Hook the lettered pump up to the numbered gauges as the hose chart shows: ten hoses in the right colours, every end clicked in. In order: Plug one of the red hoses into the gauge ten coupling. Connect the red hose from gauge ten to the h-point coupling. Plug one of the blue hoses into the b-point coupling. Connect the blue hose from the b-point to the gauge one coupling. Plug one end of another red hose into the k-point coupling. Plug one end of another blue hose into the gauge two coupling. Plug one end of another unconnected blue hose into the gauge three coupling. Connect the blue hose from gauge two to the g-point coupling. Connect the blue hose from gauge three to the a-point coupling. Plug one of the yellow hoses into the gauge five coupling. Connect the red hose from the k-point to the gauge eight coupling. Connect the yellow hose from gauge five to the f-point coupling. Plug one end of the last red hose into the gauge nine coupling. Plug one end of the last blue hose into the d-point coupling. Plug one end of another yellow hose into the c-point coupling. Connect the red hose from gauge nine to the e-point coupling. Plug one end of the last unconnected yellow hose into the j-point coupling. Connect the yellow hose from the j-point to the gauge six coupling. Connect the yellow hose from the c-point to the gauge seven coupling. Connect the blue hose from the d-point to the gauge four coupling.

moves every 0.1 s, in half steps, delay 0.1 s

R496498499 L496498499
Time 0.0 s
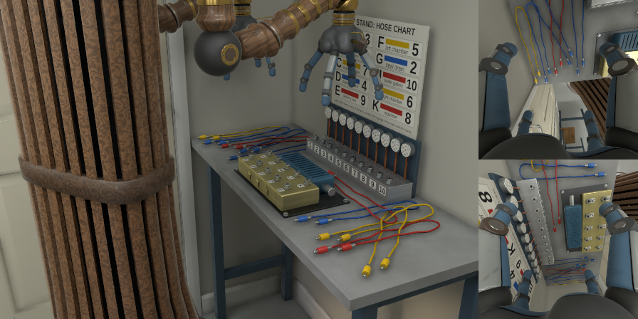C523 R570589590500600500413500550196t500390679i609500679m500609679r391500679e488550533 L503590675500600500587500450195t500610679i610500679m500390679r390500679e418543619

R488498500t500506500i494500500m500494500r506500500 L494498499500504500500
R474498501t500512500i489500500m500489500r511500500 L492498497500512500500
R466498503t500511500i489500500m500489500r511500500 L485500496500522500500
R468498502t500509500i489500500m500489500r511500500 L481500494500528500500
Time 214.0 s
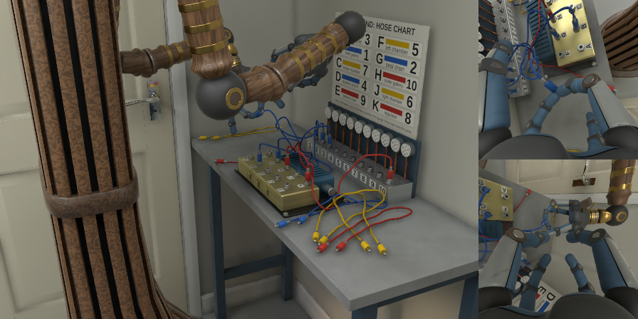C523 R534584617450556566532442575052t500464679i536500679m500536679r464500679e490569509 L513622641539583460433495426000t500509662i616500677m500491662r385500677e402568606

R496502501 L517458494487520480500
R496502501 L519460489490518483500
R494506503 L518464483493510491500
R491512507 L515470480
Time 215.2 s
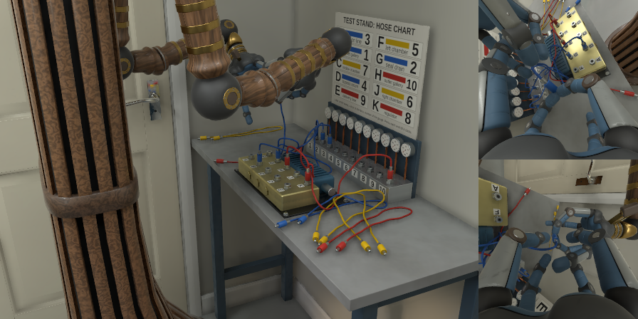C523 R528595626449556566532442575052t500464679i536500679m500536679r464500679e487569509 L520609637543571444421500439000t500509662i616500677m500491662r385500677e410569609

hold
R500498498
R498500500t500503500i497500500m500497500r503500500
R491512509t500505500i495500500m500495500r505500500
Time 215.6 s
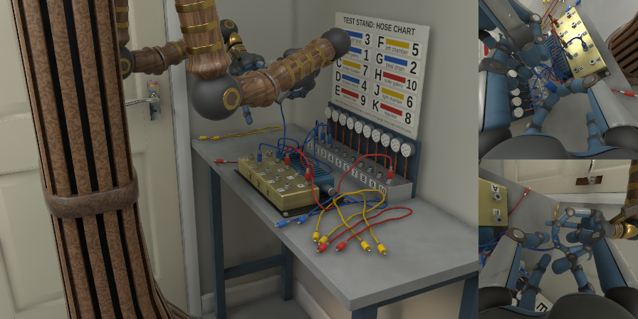C523 R528595626450556566532441574052t500464679i536500679m500536679r464500679e487569509 L520609637543571444421500439000t500509662i616500677m500491662r385500677e410569609

R482524519t500505500i495500500m500495500r505500500
R481528523t500505500i495500500m500494500r505500500
R481526521t500505500i495500500m500494500r505500500
R486518514t500505500i495500500m500494500r505500500
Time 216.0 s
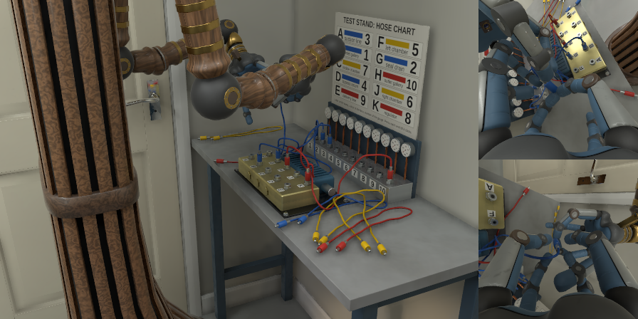C523 R524600631449556566532442575040t500470679i530500679m500530679r469500679e487569510 L520609637543571444421500439000t500509662i616500677m500491662r385500677e410569609

R491512507t500505500i494500500m500494500r505500500
Rt500505500i494500500m500494500r506500500
R498500498t500505500i494500500m500494500r506500500
Rt500505500i494500500m500494500r506500500
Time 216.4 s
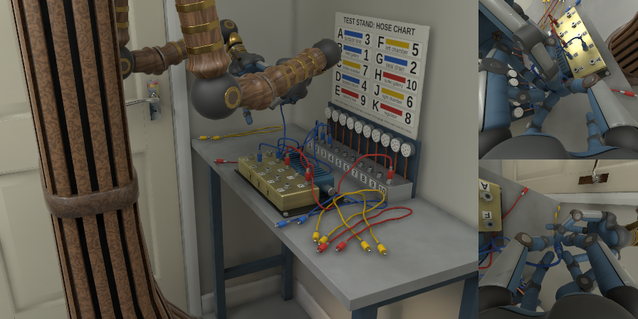C523 R523603633449556566532442575027t500477679i524500679m500523679r475500679e487569510 L520609637543571444421500439000t500509662i616500677m500491662r385500677e410569609

Rt500505500i494500500m500494500r506500500
Rt500505500i494500500m500494500r506500500
Rt500505499i494500499m500493499r506500499
Rt500505500i493500499m500493499r506500499
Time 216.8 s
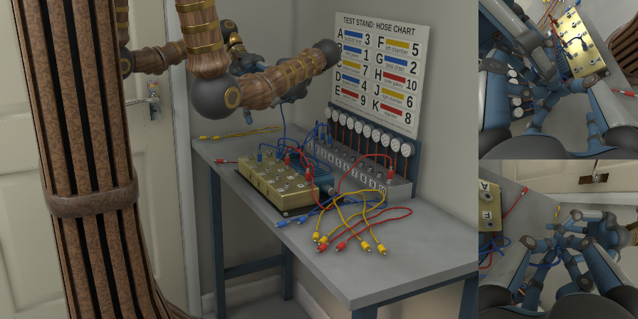C523 R523603633450556566532442575014t500483679i517500680m500516680r482500680e487569510 L520609637543571444421500439000t500509662i616500677m500491662r385500677e410569609

Rt500501500i494500499m500498499r502500499
Rt500511494i484500491m500483490r516500491
Rt500522485i469500477m500468476r532500477
Rt500524484i467500474m500465474r535500475
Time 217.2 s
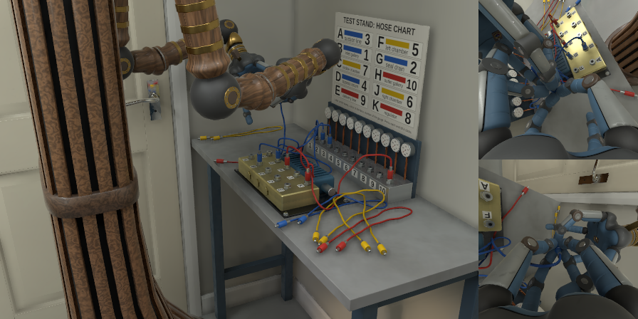C523 R523603633450556566532442575010t500485679i514500679m499514679r484500679e487569510 L520609637543571444421500439000t500509662i616500677m500491662r385500677e410569609

Rt500520487i471500479m501469478r531500479
Rt500520487
Rr530499479
Ri471500479
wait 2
L498500498t500491493m500515489
Lt500501500m500501500
L496502501m500499500
L494504501t500502500m500498500
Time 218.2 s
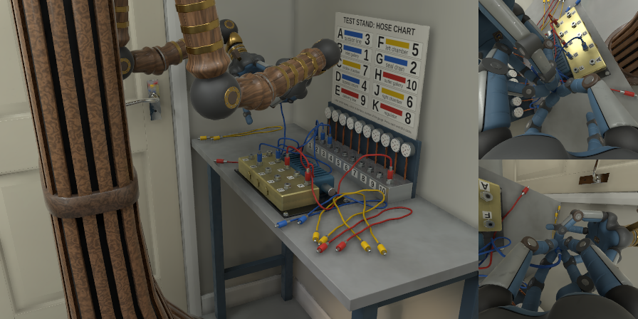C523 R523603633450556566532442575008t500485678i513500678m500513679r485500678e487569510 L520609637543571444421500439000t500509662i616500677m500491662r385500677e410569609

L487514510t500502500m499497500
L479518523t500503500m499497500
L469498536t500507500i512500493m500492500r487500494
L462476545i517500491r483500491
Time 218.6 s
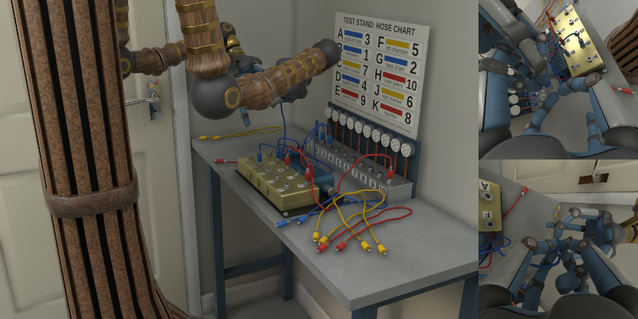C523 R523603633450556566532442575008t500485678i513500678m500513679r485500678e487569510 L517612640543571444421500439003t500512662i616500677m500488662r385500677e410569609

L460466548t500505501i517500490m500495501r483500490
L465466541i516500489r484500489
L474474530i513500490r486500490
L483482520i511500491m500499500r489500492
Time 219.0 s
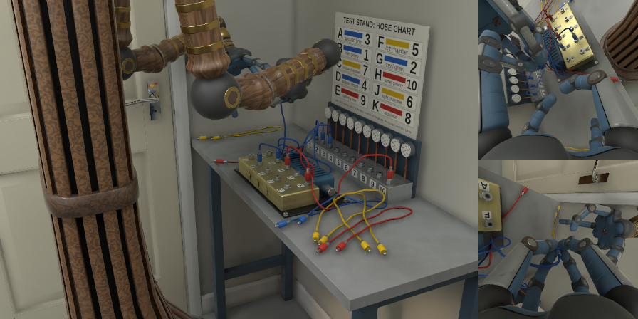C523 R523603633450556566532442574008t500485678i513500678m500513679r485500678e487569510 L509606650544571444421500439016t500518663i634500667m500482663r366500667e412570610

L491488509r494500495
L496492503
Li502500499
Lr498500498
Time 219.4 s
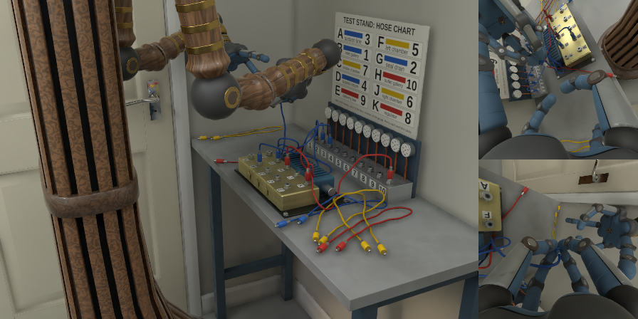C523 R523603633450556566532442575008t500485678i513500678m500513679r485500678e487569510 L507603654543571444421500439017t500518663i645500658m500481663r356500659e414570611

hold
hold
R494502489493502495500 L492504499501494504500r497500497
R489506481487506492500 L484510502499486508500
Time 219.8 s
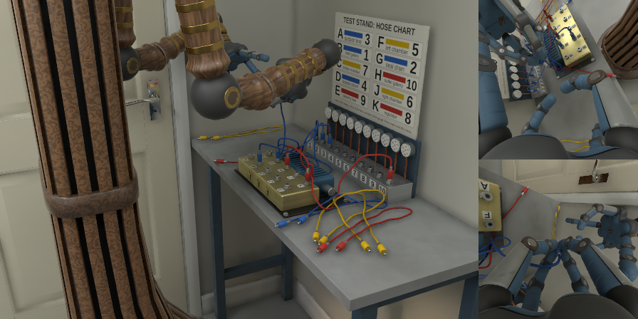C523 R523603633450556566532442575008t500485678i513500678m500513679r485500678e487569510 L507603654543571444421500439017t500518663i646500658m500481663r356500660e414570611

R481508476480508489500 L478514503498478512500
R476510473474508483500 L472518502498472516500
R478510469469508482500t500522485i469500478m500468477r532500478 L470520504498468518500
R478512469469508482500t499524483i466500474m500464473r535500474 L472522504498468518500
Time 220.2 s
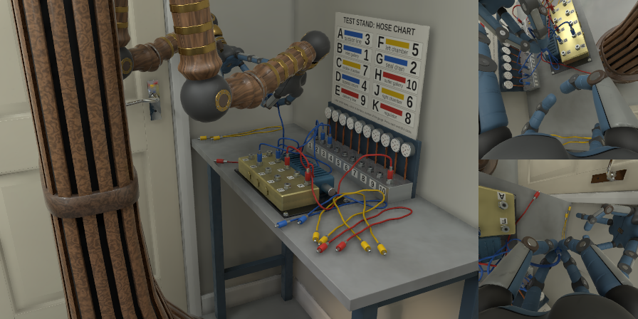C523 R520605628459569559531450581008t500486678i513500678m500513679r485500678e481570508 L502607655544574450432492427017t500518663i646500658m500481663r356500660e408569608

R480514468469510482500t499527481i463500470m500461469r539500470 L474522503500470518500
R478514469469510482500t499528480i461500468m500459467r540499468 L473522506501470520500
R478514469469510482500 L473520506498468518500e470492486
R478514469469510482500 L472520504498468518500
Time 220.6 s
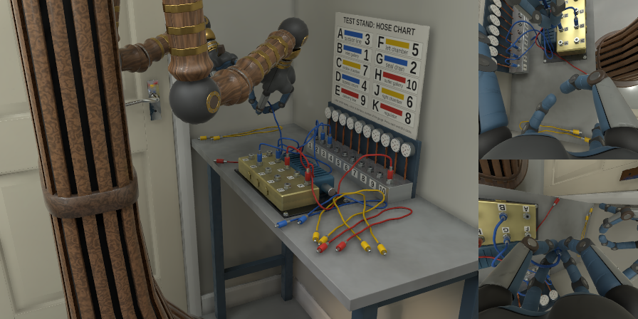C523 R516609621473586543532466588008t500486678i513500678m499513679r485501678e476570507 L496612657544581460453482413017t500518663i646500658m500481663r356500660e402568604

R476514469469508482500 L470522504498468518500
R476518471470508484500 L472520504498468518500
R476532475472510484500i460500467m501459466r541500467 L474520503500470518500
R477548479474508485500 L474520505500470518500
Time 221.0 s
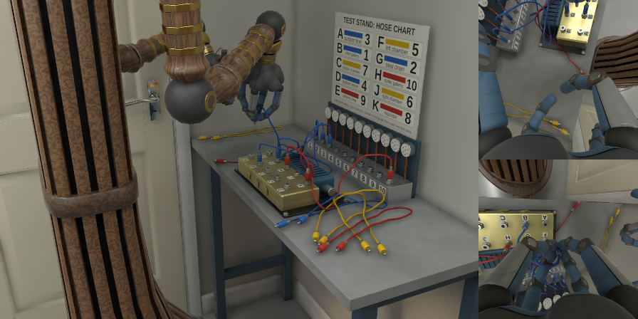C523 R511613614487596524535482592008t500486678i513500678m499513679r485500678e474570507 L490617659541586469479476405017t500518663i646500658m500481663r356500660e396566600

R485562490483504490500 L472522504498470518500
R490566501 L472522504499470520500
R496556503 L474522503499468520500
R498540500 L474520505498468518500
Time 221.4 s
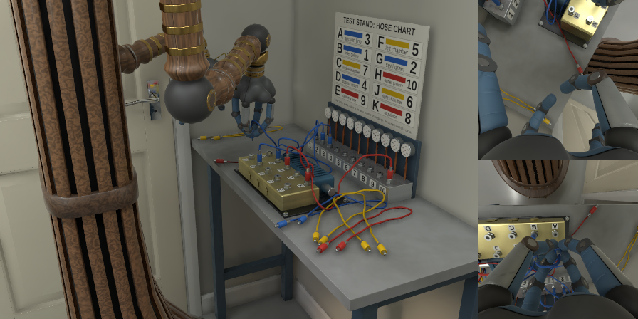C523 R508626612495599511538492592008t500486678i513500678m500513678r485501678e474570508 L484623661534591477506474404017t500518663i646500658m500481663r356500660e394565597

R500522498 L473520506498470518500
R497508496 L472522504500470518500
L473522506501470520500
R500500498 L473520506499470520500
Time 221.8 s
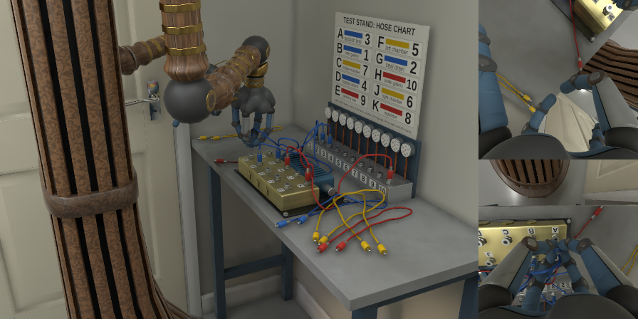C523 R508633612495599511538492592008t500486678i513500678m500513678r485501678e473570508 L478628663525595483533475409017t500518663i646500658m500481663r356500660e394565595

R500500498 L474520505498470518500
L474522505498468518500
L474522505499468520500
L474522505499470520500
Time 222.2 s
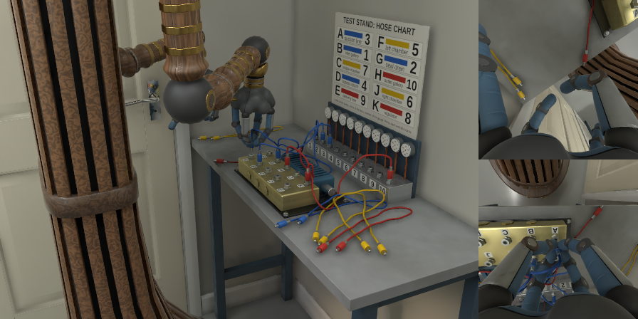C523 R508633612495599511538492592008t500486678i513500678m500513678r485501678e473570508 L472633665514598487557481420017t500518663i646500658m500481663r356500660e396565594

L474520505498470518500
L473520506498470518500
L474520505500470518500
L476520505500472518500
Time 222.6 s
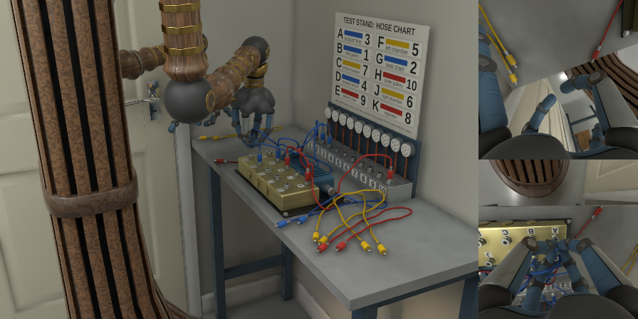C523 R508633612495599511538492592008t500486678i513500678m500513678r485501678e473570507 L466639667503599487577490437017t500518663i646500658m500481663r356500660e399566595

L480516505500478516500
L484512502500484512500
L490510499499490506500
L496508499
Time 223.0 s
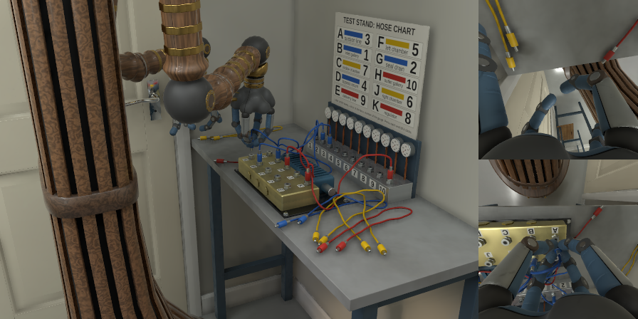C523 R508633612495599511538492592008t500486678i513500678m500513678r485501678e473570507 L461643669494599486588499452017t500518663i646500658m500481663r356500660e402567596

hold
L500500498
hold
hold
R499508496502500502500 L508498501502508498500
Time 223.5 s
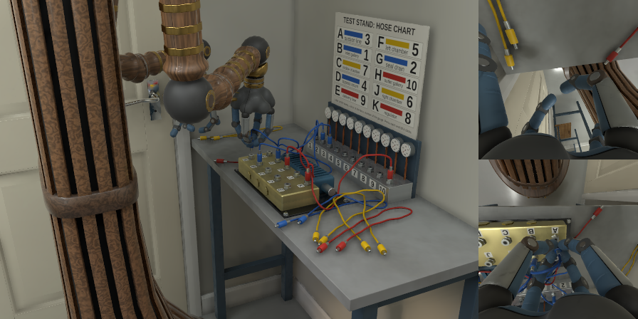C523 R508633612495599511538492592008t500486678i513500678m500513678r485501678e473570507 L461644669493599486588500453017t500518663i646500658m500481663r356500660e403567596

R499516496504500501500 L517498506503516496500
R499514496 L525496509503524496500
R500510498 L532496510503532494500
R500510498 L534498512503534492500
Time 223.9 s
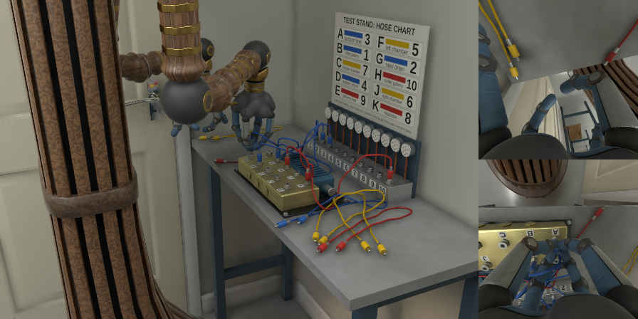C523 R508636612494599513538490592008t500486678i513500678m500513678r485501678e472570507 L465644671494599489581498441017t500518663i646500658m500481663r356500660e403568598

R500508498 L534498512503534492500
L536496511505536491500
R500504498 L536496511505536491500
L536498513503534492500
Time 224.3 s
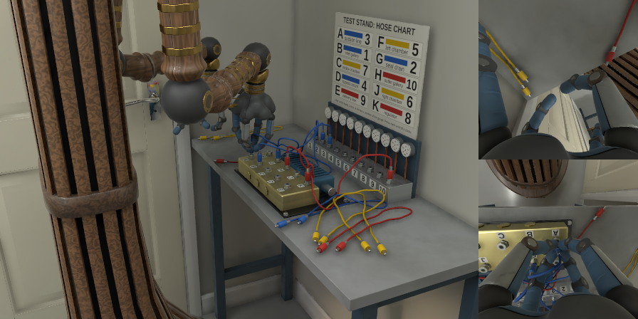C523 R508637612494599513538490592008t500486678i513500678m500513678r485501678e472570507 L474644674498600492561495421017t500518663i646500658m500481663r356500660e406568601

L536498513503534492500
L536498513505534491500
L534498512505534491500
L534496512505534491500
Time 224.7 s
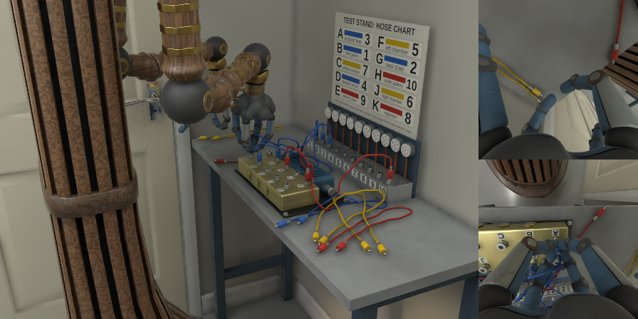C523 R508637612494599513538490592008t500486678i513500678m500513678r485501678e472570507 L482644677502600495537494407017t500518663i646500658m500481663r356500660e409569605

L536496513503536492500
L536496513503536492500
R500500498 L536496513505534491500
L536496513505534491500
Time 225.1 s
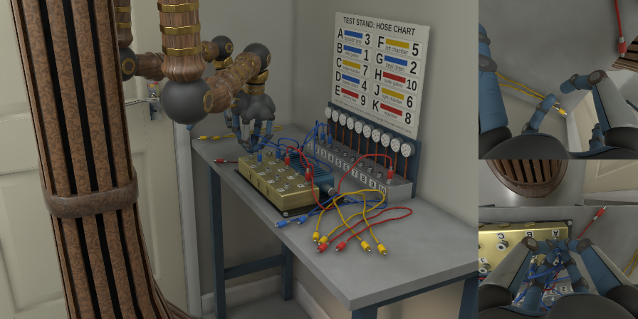C523 R508637612494599513538490592008t500486678i513500678m500513678r485501678e472570507 L490643681507600496510495401017t500518663i646500658m500481663r356500660e413570608

L534498512503534492500
L534498512503534492500
L532496512505532491500
L525498509503526494500
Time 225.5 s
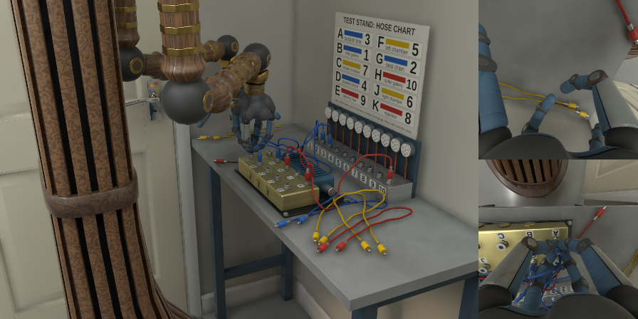C523 R508637612494599513538490592008t500486678i513500678m500513678r485501678e472570507 L499643684512599495482498402017t500518663i646500658m500481663r356500660e418570611

L519498506501520496500
L510502503501512496500
L504504499
hold
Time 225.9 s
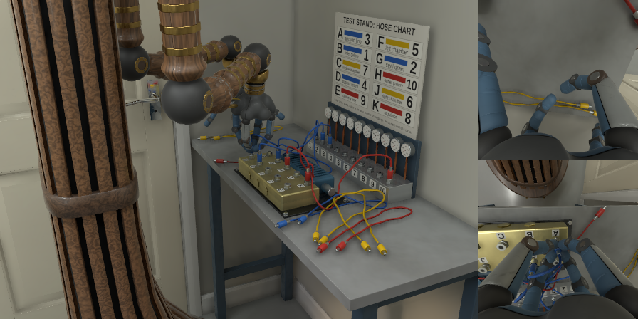C523 R508637612494599513538490592008t500486678i513500678m500513678r485501678e472570507 L502644686515599495470499405017t500518663i646500658m500481663r356500660e421570613

hold
R500504498 L491498493500492502500
R500508498 L483498490499482504500
R500510498 L474498487499474506500
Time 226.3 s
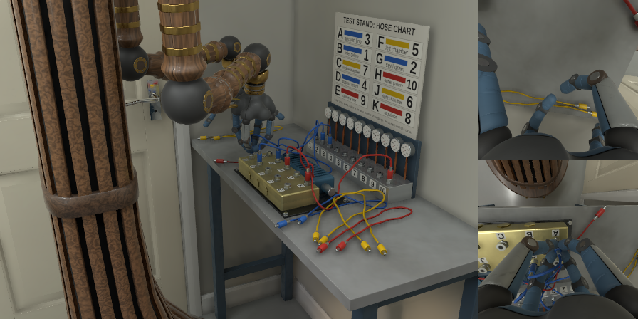C523 R508637612494599513538490592008t500486678i513500678m500513678r485501678e472570507 L501644685514599495474499403017t500518663i646500658m500481663r356500660e420570612

R500512498 L468498484497470506500
R500514498 L465498482497466506500
R500514498 L463498483497464508500
L463498481495466509500
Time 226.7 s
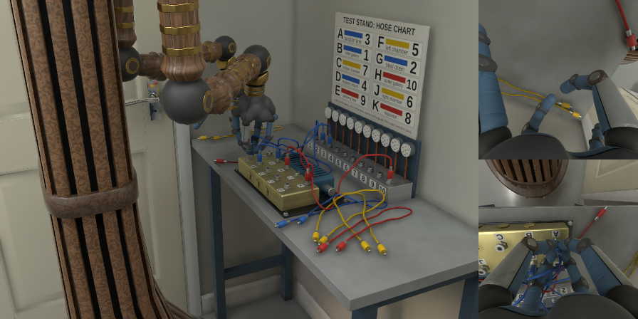C523 R508639612494599513538490592008t500486678i513500678m500513678r485501678e472570507 L494644682510599496499496400017t500518663i646500658m500481663r356500660e416570610

R500508498 L465498482495466509500
L463498483497464508500
L463498483497466508500
L465498482497466508500
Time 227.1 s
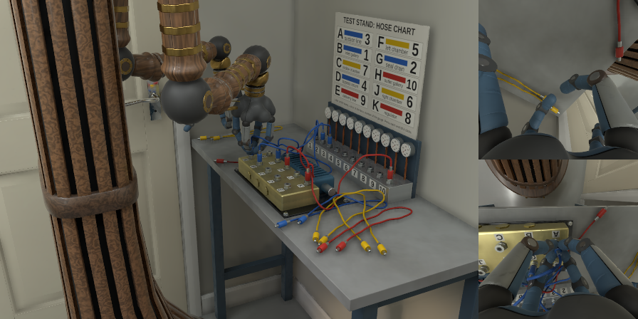C523 R508639612494599513538490592008t500486678i513500678m500513678r485501678e472570507 L486643678505600496526495404017t500518663i646500658m500481663r356500660e411569607

L465498482497466508500e481496492
L463498483495466509500
L463498483495464509500
L465498482497464508500
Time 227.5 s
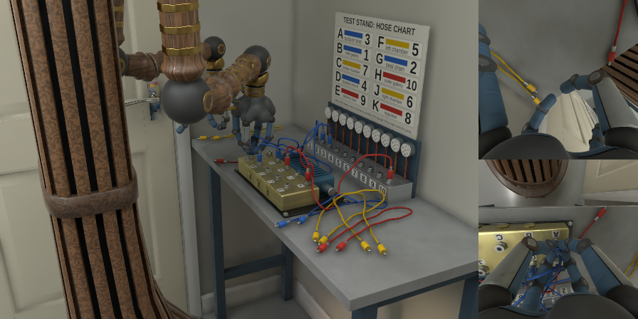C523 R508639612494599513538490592008t500486678i513500678m500513678r485501678e472570507 L478643675500600493552494415017t500518663i646500658m500481663r356500660e407569604

L463498483497466508500
L463498483497466508500
L463498483495466509500
L465498482495466509500
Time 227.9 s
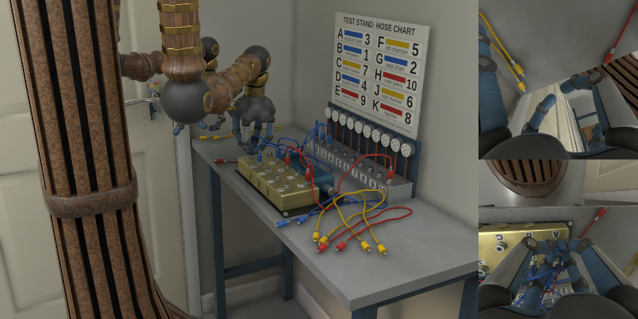C523 R508639612494599513538490592008t500486678i513500678m500513678r485501678e472570507 L469643671496599491573497432017t500518663i646500658m500481663r356500660e404568600

L468498484497468506500
L472498486497474506500
L478498489499480506500
L487502494499488504500
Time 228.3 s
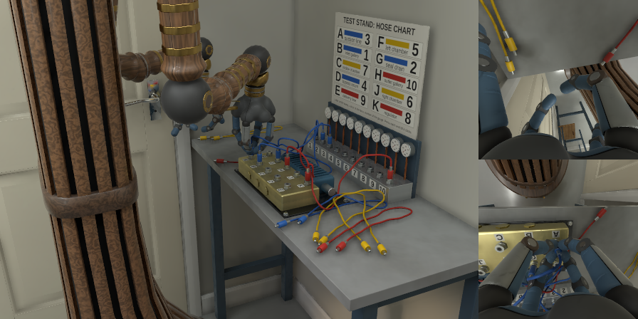C523 R508639612494599513538490592008t500486678i513500678m500513678r485501678e472570507 L463643668493599487587499451017t500518663i646500658m500481663r356500660e402567597

L494506497
L500504500500500500500
hold
L500498498
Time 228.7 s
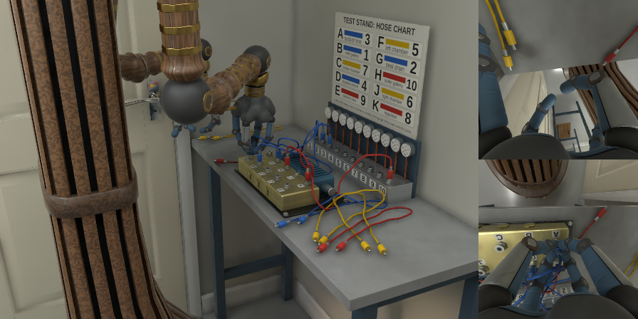C523 R508639612494599513538490592008t500486678i513500678m500513678r485501678e472570507 L462644668493599486589500454017t500518663i646500658m500481663r356500660e402567597

hold
L500498498500502500500
R500504498 L508498503502508498500
R500502498 L517500506501516496500
R500498498 L525498509503524494500
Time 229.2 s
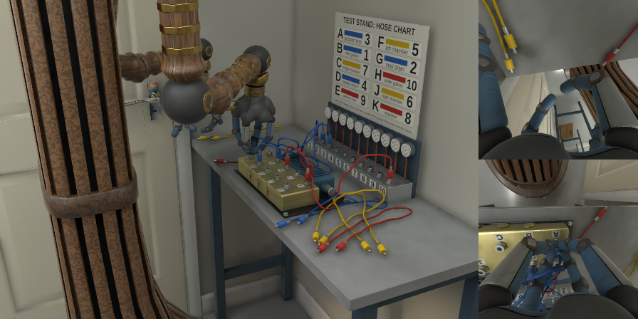C523 R508639612494599513538490592008t500486678i513500678m500513678r485501678e472570507 L463644669493599487587499450017t500518663i646500658m500481663r356500660e402567597

R500494498 L530498512503532494500
L532498512503534492500
L534498512503534492500
L534496512505536491500
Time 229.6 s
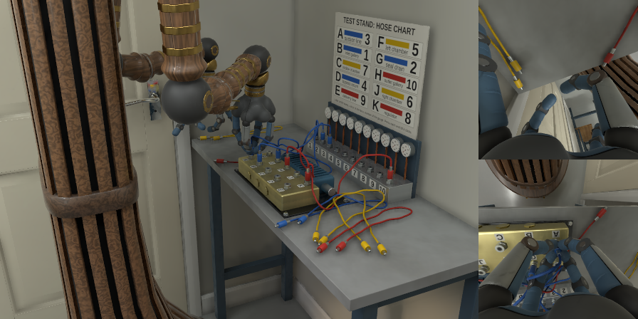C523 R508639612494599513538491592008t500486678i513500678m500513678r485501678e472570507 L470644672496599490572496430017t500518663i646500658m500481663r356500660e404568600

L534496514505536491500
L534498514505534491500
L534498514505534491500
L534498512503534492500
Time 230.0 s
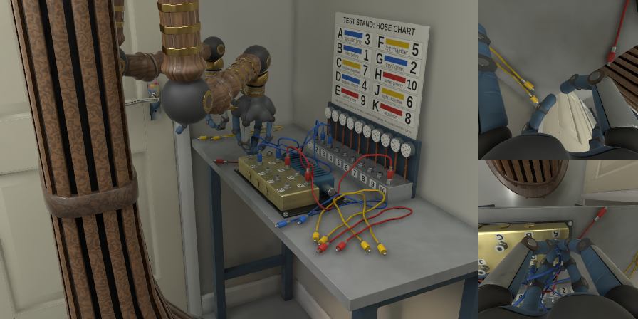C523 R508639612494599513538491592008t500486678i513500678m500513678r485501678e472570507 L478644675500600494549495413017t500518663i646500658m500481663r356500660e407569603

L534498514503534492500
L536496513505534491500
L536496513505536491500
L534498512503536492500
